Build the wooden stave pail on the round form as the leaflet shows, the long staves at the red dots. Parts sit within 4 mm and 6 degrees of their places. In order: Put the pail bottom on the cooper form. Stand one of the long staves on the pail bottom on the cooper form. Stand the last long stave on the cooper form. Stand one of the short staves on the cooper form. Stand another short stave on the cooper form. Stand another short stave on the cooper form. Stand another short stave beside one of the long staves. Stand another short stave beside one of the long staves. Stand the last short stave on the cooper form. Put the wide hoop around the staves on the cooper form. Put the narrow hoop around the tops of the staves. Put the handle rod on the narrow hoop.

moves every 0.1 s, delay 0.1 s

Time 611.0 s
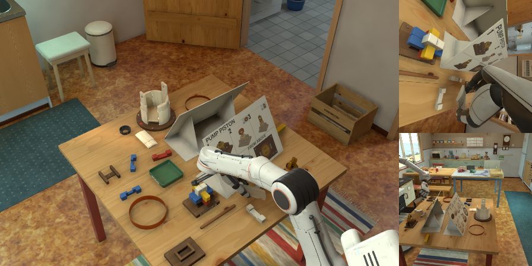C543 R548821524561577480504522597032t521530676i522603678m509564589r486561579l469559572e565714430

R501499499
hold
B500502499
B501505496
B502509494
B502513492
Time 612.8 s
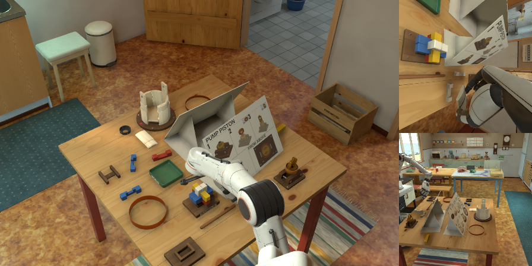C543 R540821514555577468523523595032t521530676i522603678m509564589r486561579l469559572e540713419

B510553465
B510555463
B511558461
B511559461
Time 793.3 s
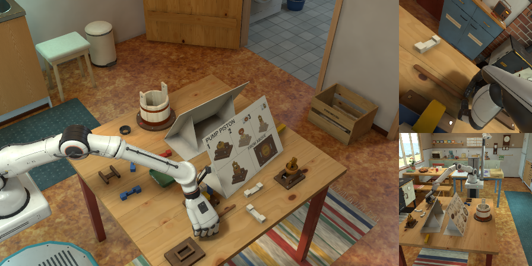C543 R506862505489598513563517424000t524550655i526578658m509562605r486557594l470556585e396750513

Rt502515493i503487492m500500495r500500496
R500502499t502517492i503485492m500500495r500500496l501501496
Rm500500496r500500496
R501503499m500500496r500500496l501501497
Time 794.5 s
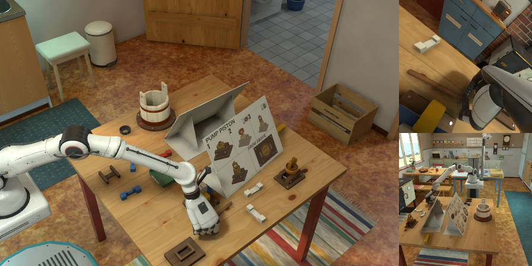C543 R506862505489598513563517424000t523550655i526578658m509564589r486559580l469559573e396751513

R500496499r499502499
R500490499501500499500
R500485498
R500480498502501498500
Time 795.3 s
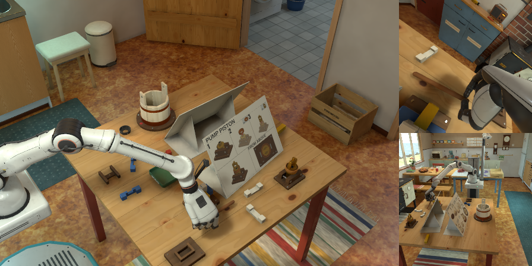C543 R506850505493598516563517425000t524550655i526578658m509564589r485561579l469559572e392742512

hold
R500501499
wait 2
R500500498
R497494497501502500500
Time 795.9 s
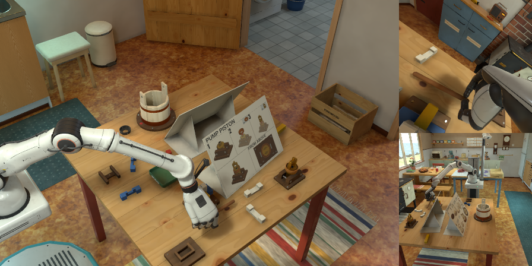C543 R506850505493598517563517424000t524550655i526578658m509564589r485561579l469559572e392742512

R492486497502506499500
R484473497504512499500
R475463498506516499500
R466456502507519499500
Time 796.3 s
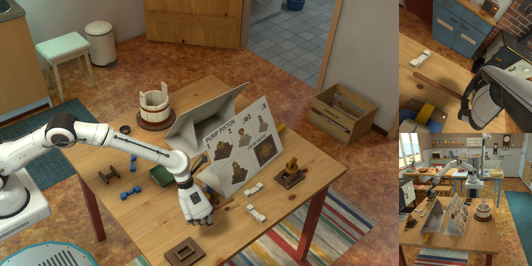C543 R501841505498598522553520417000t525550655i526578658m509564589r485561579l469559572e388735512

R458454509507521500500
R453457520506521501500
R451465529504518502500
R450474537503514503500
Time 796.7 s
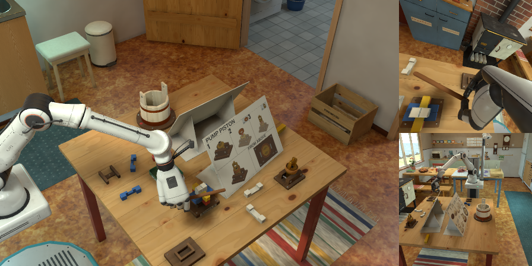C543 R483822512509595530526527407000t525550655i526578658m509564589r485561579l469559572e372716513

R450481541503511504500
R451488545502508505500
R451492547501505506500
R451496549501503507500
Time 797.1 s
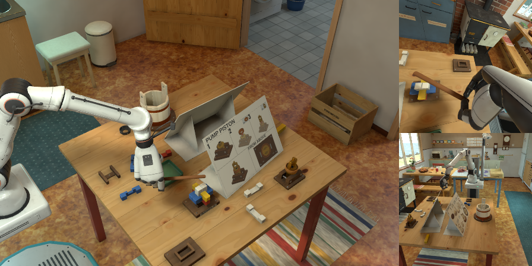C543 R461813531511594531510530405000t525550655i526578658m509564589r485561579l469559572e356705518

R450499549501500507500
R451501548500498507500
R450503549500497507500
R452504548500495506500
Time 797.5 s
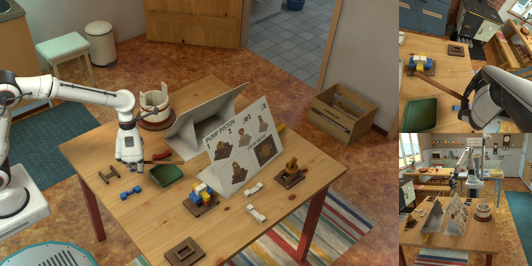C543 R439813553504595531507530405000t525550655i526578658m509564589r485561579l469559572e345701523

R452504549501493506500
R452505550501491506500
R453506550501490505500
R454507553502489504500
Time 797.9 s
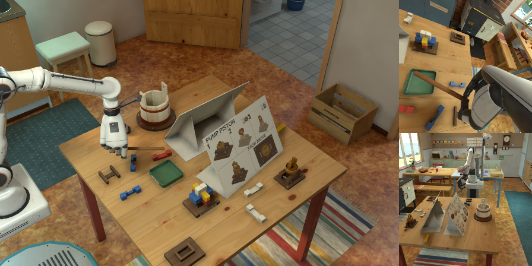C543 R418815574495595530515530406000t525550655i526578658m509564589r485561579l469559572e339700528

R458507554503488502500
R462507556504487501500
R466507559506486499500
R472506561508485497500
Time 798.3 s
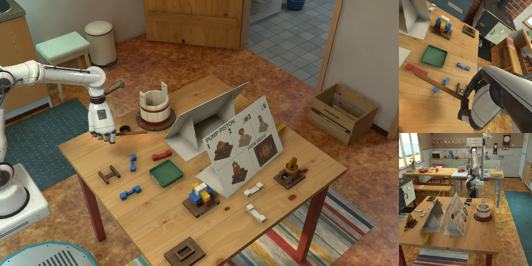C543 R399817599488594531531533411000t525550655i526578658m509564589r485561579l469559572e334700534

R476505562509486496500
R483504560510488495500
R491504555510489495500
R499503542508492497500
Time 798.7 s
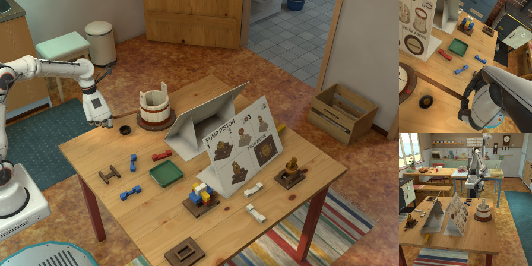C543 R391819626488592538550539422000t525550655i526578658m509564589r485561579l469559572e332702542

R503503530506495498500
R506502518
R505501509
R503501502
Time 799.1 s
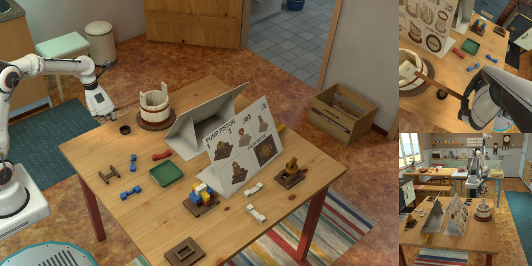C543 R392820638488590543556542428000t525550655i526578658m509564589r485561579l469559572e334705548

Rt502516493i503485490
R500500499501500499500
hold
hold
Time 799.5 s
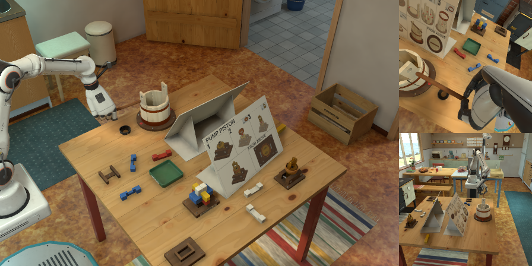C543 R393820639489589544556542428000t525550656i526578657m509564589r485561579l469559572e334705548

hold
hold
R500500498
R499499498
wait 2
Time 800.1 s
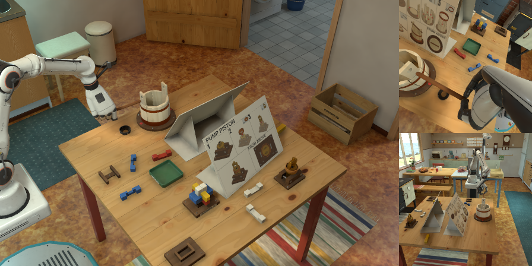C543 R393820639489589544556542428000t525550656i526578657m509564589r485561579l469559572e334705548

hold
R501501498501499499500
R501500498502498498500
R501499497503498497500
R502499497503498497500
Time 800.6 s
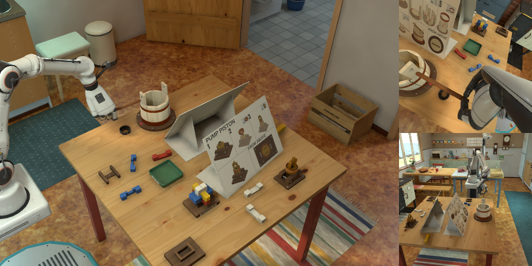C543 R393820639490589545558542430000t525550656i526578657m509564589r485561579l469559572e333705547

R503500499502498497500
R504500500501498498500
R504500501
R503500501
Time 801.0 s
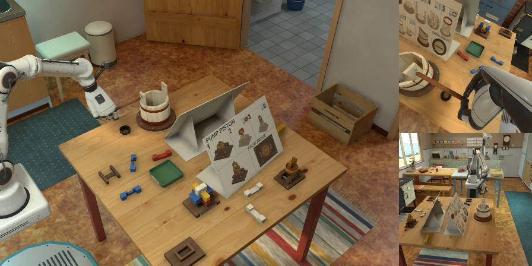C543 R394820639492588547561542433000t525550656i526578657m509564589r485561579l469559572e333704546

hold
hold
R500500498
hold
hold
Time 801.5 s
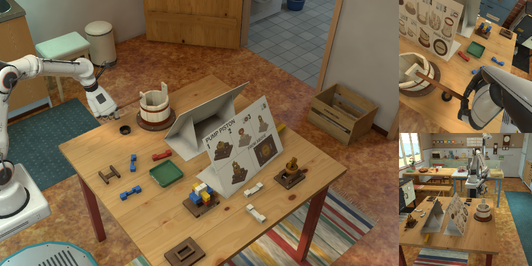C543 R395820640492588547562542433000t525550656i526578657m509564589r485561579l469559572e333704546

R500500498501501500500
R501500498
R502500499
R503500501
R503500501
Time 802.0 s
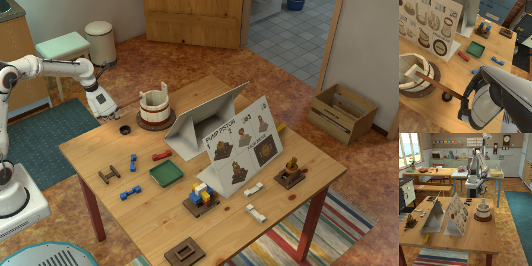C543 R396820640492587548561542433000t525550656i526578657m509564589r485561579l469559572e333704546

R503500501
R503500501
R503500500t501516492i503485491
hold
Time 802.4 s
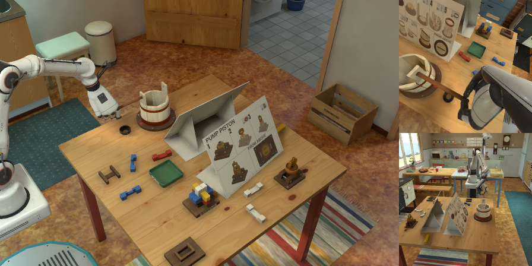C543 R397819641492587548561542433000t525550656i526578657m509564589r485561579l469559572e334705547

hold
hold
R501500500
R502501501
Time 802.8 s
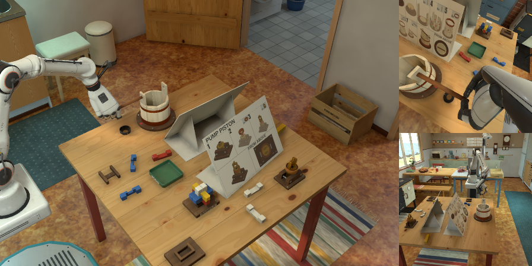C543 R397819641492587548561542433000t525550656i526578657m509564589r485561579l469559572e334705547

R504502502500501499500
R505501503
R508500506
R511500508501500500500
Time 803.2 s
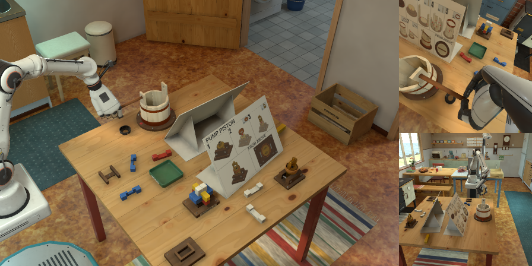C543 R399820643493588548561542432000t525550656i526578657m509564589r485561579l469559572e335706549

R513501509
R514500510
R514500511
R515500511
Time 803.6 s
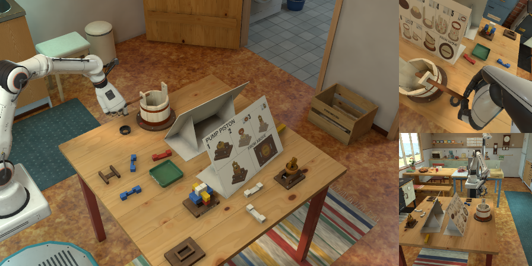C543 R405820648493587548561542433000t525550656i526578657m509564589r485561579l469559572e338709553

R515500510
R515500510
R515500511
R515501511
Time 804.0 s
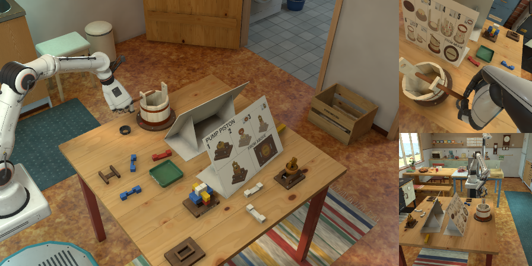C543 R412820654493587548561542432000t525550656i526578657m509564589r485561579l469559572e343714558

R515500510
R514500510
R511500508
R508500505
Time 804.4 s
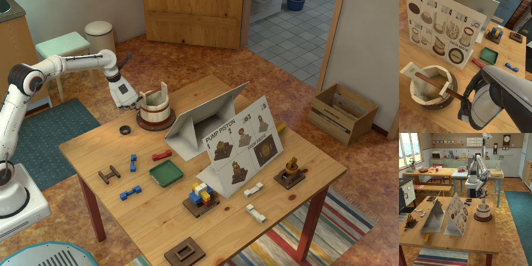C543 R418820659493587548560542432000t525550656i526578657m509564589r485561579l469559572e347719562

hold
R501500499
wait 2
R501500499
R502500500500501500500
